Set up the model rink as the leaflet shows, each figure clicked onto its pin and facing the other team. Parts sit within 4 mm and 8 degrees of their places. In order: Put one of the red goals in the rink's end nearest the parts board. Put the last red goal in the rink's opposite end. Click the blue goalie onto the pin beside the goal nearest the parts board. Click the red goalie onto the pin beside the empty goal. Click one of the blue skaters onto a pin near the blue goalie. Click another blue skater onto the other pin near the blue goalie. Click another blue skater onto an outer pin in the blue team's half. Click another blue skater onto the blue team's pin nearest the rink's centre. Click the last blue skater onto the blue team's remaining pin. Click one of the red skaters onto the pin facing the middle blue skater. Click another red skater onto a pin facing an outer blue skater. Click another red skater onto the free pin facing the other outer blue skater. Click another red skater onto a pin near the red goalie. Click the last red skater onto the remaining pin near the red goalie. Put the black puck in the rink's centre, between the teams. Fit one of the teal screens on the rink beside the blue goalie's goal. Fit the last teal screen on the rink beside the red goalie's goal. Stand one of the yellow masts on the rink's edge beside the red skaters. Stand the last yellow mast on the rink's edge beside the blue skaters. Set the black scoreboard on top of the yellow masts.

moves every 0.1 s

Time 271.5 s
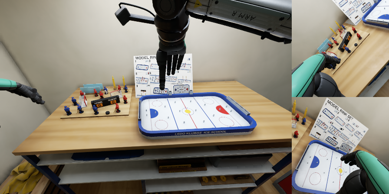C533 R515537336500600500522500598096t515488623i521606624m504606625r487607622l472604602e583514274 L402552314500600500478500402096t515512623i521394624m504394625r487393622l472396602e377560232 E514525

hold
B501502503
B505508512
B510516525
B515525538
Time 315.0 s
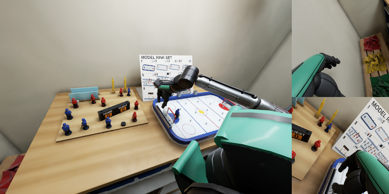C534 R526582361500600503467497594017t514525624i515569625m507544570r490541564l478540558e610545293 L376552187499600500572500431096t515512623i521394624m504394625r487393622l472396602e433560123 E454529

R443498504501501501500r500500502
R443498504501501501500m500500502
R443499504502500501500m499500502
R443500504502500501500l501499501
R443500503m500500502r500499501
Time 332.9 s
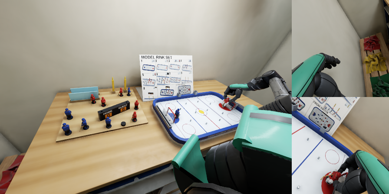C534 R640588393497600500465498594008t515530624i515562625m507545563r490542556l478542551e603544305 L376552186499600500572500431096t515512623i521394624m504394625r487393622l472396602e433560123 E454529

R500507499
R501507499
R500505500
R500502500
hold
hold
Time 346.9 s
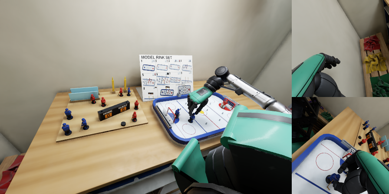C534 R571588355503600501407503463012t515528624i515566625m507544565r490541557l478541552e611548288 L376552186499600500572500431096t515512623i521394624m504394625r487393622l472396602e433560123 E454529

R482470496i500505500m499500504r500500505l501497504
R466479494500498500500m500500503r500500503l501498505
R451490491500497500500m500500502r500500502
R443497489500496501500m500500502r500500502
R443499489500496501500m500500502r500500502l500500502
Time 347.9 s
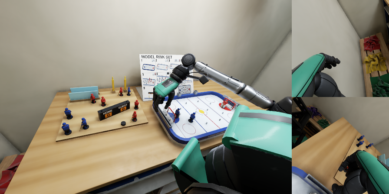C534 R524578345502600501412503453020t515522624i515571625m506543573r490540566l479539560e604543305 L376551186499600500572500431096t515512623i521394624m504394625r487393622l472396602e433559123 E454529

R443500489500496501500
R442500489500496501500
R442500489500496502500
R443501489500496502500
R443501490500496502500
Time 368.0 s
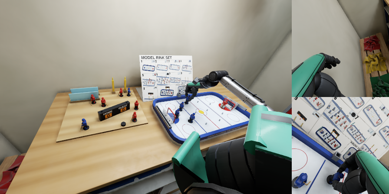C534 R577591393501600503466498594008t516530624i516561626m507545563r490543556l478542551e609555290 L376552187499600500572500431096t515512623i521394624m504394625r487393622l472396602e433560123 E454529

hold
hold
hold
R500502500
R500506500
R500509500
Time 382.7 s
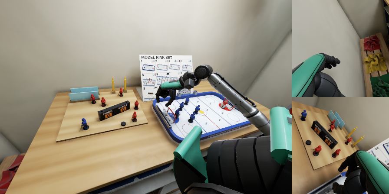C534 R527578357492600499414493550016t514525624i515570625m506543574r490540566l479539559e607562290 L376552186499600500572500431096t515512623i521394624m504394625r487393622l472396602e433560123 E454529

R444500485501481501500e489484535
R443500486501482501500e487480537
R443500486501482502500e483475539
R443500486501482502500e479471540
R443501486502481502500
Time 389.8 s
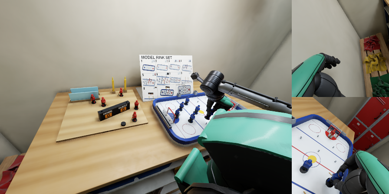C534 R591584351510599505594489533003t515533624i516557625m506545563r490542556l478542550e615537273 L376552187499600500572500431096t515512623i521394624m504394625r487393622l472396602e433559123 E454529

R504514499e499488500
Rt502512497r500501500
hold
hold
R500500499501500495500e499491505
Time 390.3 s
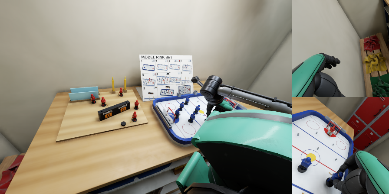C534 R592587351510599505594489532003t516533624i516558625m506545563r490543556l478542550e615534273 L376551186499600500572500431096t515512623i521394624m504394625r487393622l472396602e433559123 E454529

R499500499502500491500e497483511
R499500499502500493500
R499500500501500497500
hold
hold
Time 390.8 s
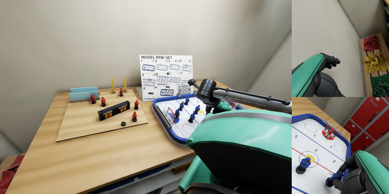C534 R592587351519598507593480531003t516533624i516558625m506545563r490543556l478542550e614529276 L376552186499600500572500431096t515512623i521394624m504394625r487393622l472396602e433559123 E454529

hold
hold
R500501499499499501500
R501503499
R501505500
R501506500
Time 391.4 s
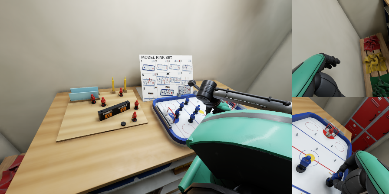C534 R592589351518598507593481532003t516533624i516558625m506545563r490543556l478542550e614529276 L376552186499600500572500431096t515512623i521394624m504394625r487393622l472396602e433559123 E454529

R500508500
R500508500
hold
hold
hold
R500502500
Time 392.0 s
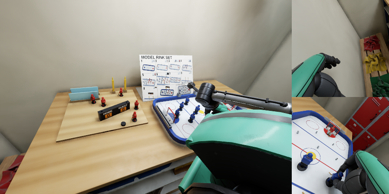C534 R592591351518598506593481532003t516533624i516558625m506545563r490543556l478542550e614529276 L376552186499600500572500431096t515512623i521394624m504394625r487393622l472396602e433559123 E454529

R500506500
R500509500
R500510500
R500509499499500501500
hold
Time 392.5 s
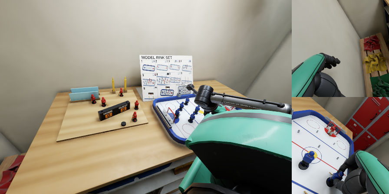C534 R592593351518598507593481532002t515534624i516559625m506545563r490543556l478542550e615529278 L376552187500600500572500431096t515512623i521394624m504394625r487393622l472396602e434559123 E454529

R501502500
R501497500
R501497500
hold
hold
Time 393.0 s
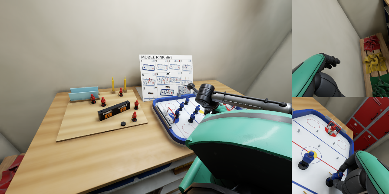C534 R592593351517598506593482532003t516533624i516558625m506545563r490543556l478542550e614529276 L376551186499600500572500431096t515512623i521394624m504394625r487393622l472396602e433559123 E454529

hold
R500499500t501509497i501491497
R500500500t500503499i500497499
Rt500499500i500501500
Rt500499500
Rt500498500i500502500
R500498500t500498500i500502500
R499489501t500495500i499507500m500500502r500499501l500499501
R498477504500499500500t500494500i499508500m500500504r500500503l501497503
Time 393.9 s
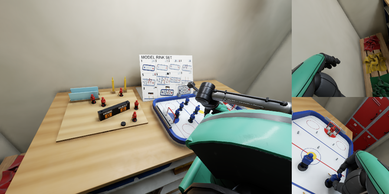C534 R592590351517598506593482532011t515528624i516564625m506545564r490543557l478541551e614529276 L376552186499600500572500431096t515512623i521394624m504394625r487393622l472396602e433559123 E454529

R493467512500498500500t500496500m500499504r500498506l500499504e498496507
R487462521500497501500m500497505r500499503l501498504e496494517
R479464531501495501500m500499505r500497504l501499505e494500528
R475467538501493501500m500500503r500498504e491506536
R471473542501492501500m500500502l500501503
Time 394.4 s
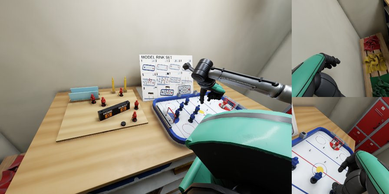C534 R583572365515599508590483540015t515525624i515568626m506543571r490539564l479539558e612529286 L376552186499600500572500431096t515512623i521394624m504394625r487393622l472396602e433559123 E454529

R468477544501492502500m500500502l500500502
R465482543501492502500m500500502r500501502
R463484543501492502500m500500502
R461487541501492502500m500501502
R459489540501492502500
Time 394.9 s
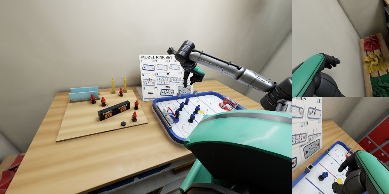C534 R564564386510599510584486552015t515525624i515568626m507543573r490540566l479539559e601532308 L376551186499600500572500431096t515512623i521394624m504394625r487393622l472396602e433559123 E454529

R457491538501491502500
R455493536501491502500
R452494533501492502500
R450495530501492503500
R447496527502492503500e459506527
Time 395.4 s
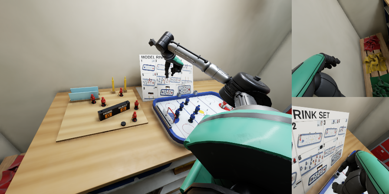C534 R539560403504599511576490564016t515525624i515568626m507544574r490540566l479539559e582538326 L376551186499600500572500431096t515512623i521394624m504394625r487393622l472396602e433559123 E454529

R446497523502492503500
R444498518501493503500
R444500513501494502500
R442500508501494502500
R441501504501494503500
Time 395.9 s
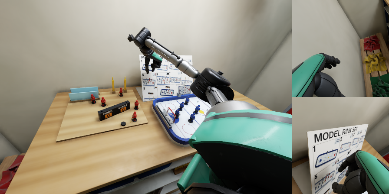C534 R510560410498599512569493572016t515525624i515568626m507544574r490540566l479539559e560540336 L376552186499600500572500431096t515512623i521394624m504394625r487393622l472396602e433559123 E454529

R441502499501495503500
R442503495500495503500e461498505
R443504490500496503500e463497503
R444505487500496503500
R444507483500497503500
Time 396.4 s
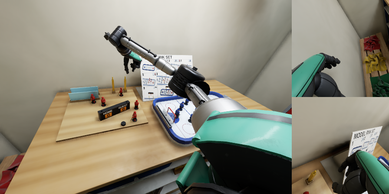C534 R481562406493599511563496577016t515525624i515568626m507544574r490540566l479539559e540539338 L376551186499600500572500431096t515512623i521394624m504394625r487393622l472396602e433559123 E454529

R445507481500497503500
R446509478500498502500
R448511475500498502500
R450514473500498502500e467503491
R452517472500499502500e468503490
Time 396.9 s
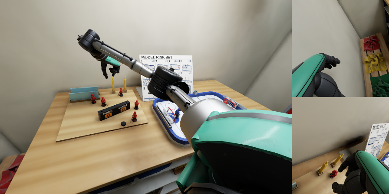C534 R454568394489599511561498580016t515525624i515568626m507544574r490540566l479539559e521542335 L376552186499600500572500431096t515512623i521394624m504394625r487393622l472396602e433559123 E454529

R453520471500499502500e468505488
R456525472500499502500
R463529475
R472533480500500502500
R483530487
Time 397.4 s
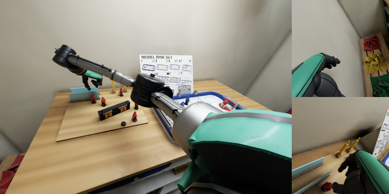C534 R435582381486598510560500580016t515525624i515568626m507544574r490540566l479539559e507546328 L376552186499600500572500431096t515512623i521394624m504394625r487393622l472396602e433559123 E454529

R493524494
R498514498
R500505500
hold
hold
R501510500499500500500
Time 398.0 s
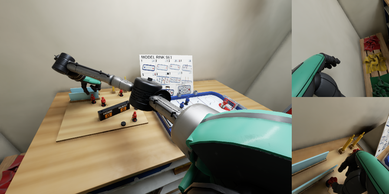C534 R433587380486598510560500580016t515525624i515568626m507544574r490540566l479539559e506549327 L376551186499600500572500431096t515512623i521394624m504394625r487393622l472396602e433559123 E454529

R501519500
R501522500
R500515500
R500508500
R500502500
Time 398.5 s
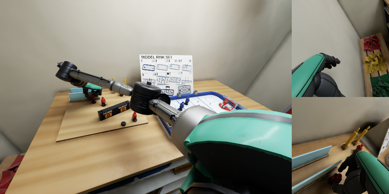C534 R434595380486598510560501580016t515525624i515568626m507544574r490540566l479539559e506553327 L376551186499600500572500431096t515512623i521394624m504394625r487393622l472396602e433559123 E454529

hold
hold
R500500500t500505500i500495500
R500501500
Ri500495500
Rt499504500i500494500
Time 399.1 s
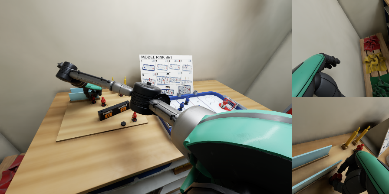C534 R434595380486598510560501580008t515530624i515563626m507544574r490540566l479539559e506553327 L376551186499600500572500431096t515512623i521394624m504394625r487393622l472396602e433559123 E454529

Ri500494500
Rt500504500i501494500
Rt500502500i500497500
Rt501505499i501495498
R500498500t501509497i501490496m500500497r500500497l501501498
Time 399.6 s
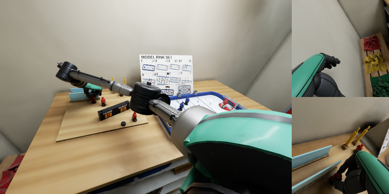C534 R434595380486598510560501580004t515532625i516558626m507544574r490540566l479539559e506553327 L376551186499600500572500431096t515512623i521394624m504394625r487393622l472396602e433559123 E454529

R500496500t501513496i502487495
R502488500m500500497r500500497l501501497
R505479501500501500500t501513496m500500497r500500497
R513468503500502500500m500500497r500500497l500500498e510485508
R523462504500503500500m500500497r500500497l500500498
